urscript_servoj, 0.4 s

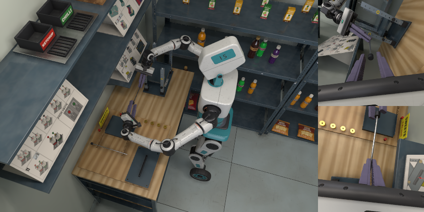R joints 104 16 -94 67 -71 72 -41, 590 8 222, 16 38 -91, 99 -1 17, 5. L joints 77 51 -88 62 -5 68 -161, 590 176 216, 17 -98 -11, -50 1 -87, 36. Torso joints 391. Base. Camera 120 1094 1727, 16 -53 -83, -96 -28 -1
servoj([1.8118, 0.2807, -1.6369, 1.1667, -1.2408, 1.2570, -0.7185]) # right
rq_move(245) # right
servoj([1.3362, 0.8872, -1.5427, 1.0874, -0.0946, 1.1843, -2.8064]) # left
rq_move(184) # left
set_torso([0.391])
set_base([0.000, 0.000, 0.0000])

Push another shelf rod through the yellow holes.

servoj([1.8120, 0.2809, -1.6367, 1.1674, -1.2408, 1.2561, -0.7182]) # right
rq_move(255) # right
servoj([1.3357, 0.8869, -1.5412, 1.0917, -0.0955, 1.1798, -2.8053]) # left
rq_move(255) # left
set_base([0.000, 0.000, -0.0002])
